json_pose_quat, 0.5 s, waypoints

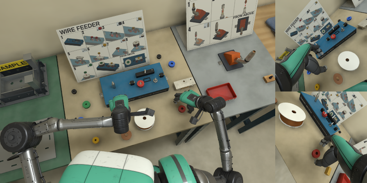R 390 -381 42, 1 2 -100, 88 47 2, 59, tips 15 10 124, 24 84 125, 6 84 125, -10 40 67, -22 39 59. L 406 -102 172, 0 -1 -100, -100 8 0, 43, tips 15 -18 124, 24 -76 126, 6 -76 126, -10 -40 66, -22 -39 60. Camera 111 -97 986, 41 -9 -91, -28 -96 -3
{"right": {"position": [0.390, -0.381, 0.042], "rotation": [0.001, 0.513, 0.858, 0.010], "gripper": 0.059, "thumb": [0.015, 0.010, 0.124], "index": [0.024, 0.084, 0.125], "middle": [0.006, 0.084, 0.125], "ring": [-0.010, 0.040, 0.067], "little": [-0.022, 0.039, 0.059]}, "left": {"position": [0.406, -0.102, 0.172], "rotation": [0.004, 0.677, -0.736, 0.003], "gripper": 0.043, "thumb": [0.015, -0.018, 0.124], "index": [0.024, -0.076, 0.126], "middle": [0.006, -0.076, 0.126], "ring": [-0.010, -0.040, 0.066], "little": [-0.022, -0.039, 0.060]}}

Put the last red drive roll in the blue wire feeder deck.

{"right": {"position": [0.388, -0.383, 0.031], "rotation": [0.002, 0.513, 0.858, 0.006], "gripper": 0.047, "thumb": [0.015, 0.015, 0.124], "index": [0.024, 0.079, 0.125], "middle": [0.006, 0.080, 0.125], "ring": [-0.010, 0.040, 0.066], "little": [-0.021, 0.039, 0.059]}, "left": {"thumb": [0.015, -0.017, 0.124], "index": [0.024, -0.076, 0.125], "little": [-0.021, -0.039, 0.060]}}
